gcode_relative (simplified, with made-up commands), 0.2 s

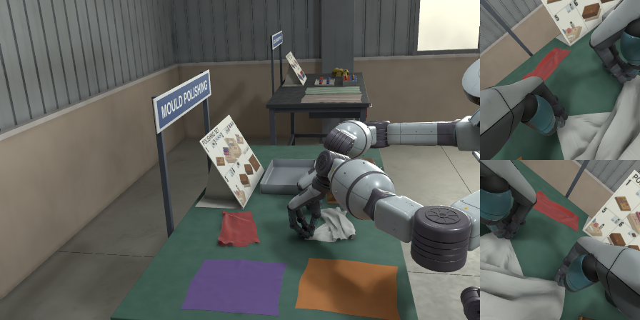R 731 -20 21, -15 -2 -99, 99 8 -15, 0, tips 15 56 152, 27 58 153, 4 63 155. L 743 157 20, -15 2 -99, -98 10 15, 0, tips 20 -52 152, 32 -60 154, 7 -61 153. Base. Camera 627 1549 733, 22 -92 -31, -98 -21 -6

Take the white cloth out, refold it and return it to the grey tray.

G4 P0
